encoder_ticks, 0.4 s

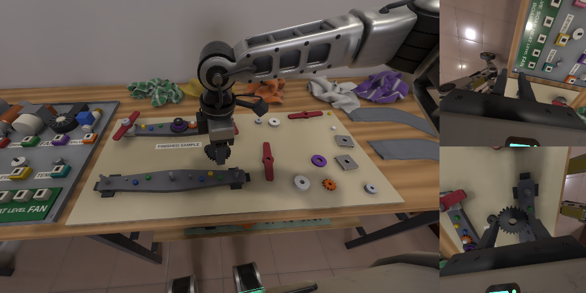R joints 101 25 -104 108 -83 79 -9, 388 -56 938, 0 0 -100, -100 0 0, 63. L joints 93 97 -79 119 -83 103 -73, 301 429 1014, 0 0 -100, 100 -10 0, 24. Torso joints 400. Base. Head -10 49. Camera 116 -13 1269, 64 -11 -76, -17 -99 0
3195,2336,870,3276,1100,2944,1946,63,3107,3147,1153,3400,1101,3219,1220,24,400,0,0,2048,1937,2610

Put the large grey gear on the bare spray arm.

3187,2135,888,3170,1121,2935,2024,53,3107,3147,1153,3400,1101,3218,1220,24,400,0,0,2048,1938,2610
